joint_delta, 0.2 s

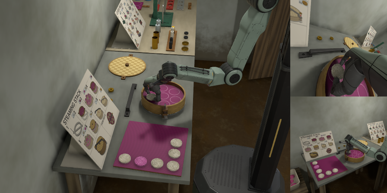R joints -31 9 101 -36 -97 66, 553 156 65, 0 0 -100, 73 -68 0, 31, tips 21 22 132, 21 91 133, 8 54 76, -13 51 67. Torso joints 698. Base. Camera 176 1644 1214, 22 -77 -60, -96 -27 0

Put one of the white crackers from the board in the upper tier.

R499497490500510509485t501506499i501494499m500500500r500500500 B500500500
